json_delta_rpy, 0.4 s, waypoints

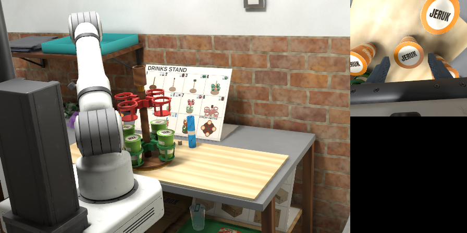R 537 461 129, 1 0 -100, 74 67 0, 74. Camera -749 -794 714, 78 54 -32, 54 -84 -8

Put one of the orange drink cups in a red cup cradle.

{"arm": {"position": {"x": 0.0, "y": -0.3, "z": -28.6}, "rotation": {"roll": 0.2, "pitch": 0.2, "yaw": 0.0}}}
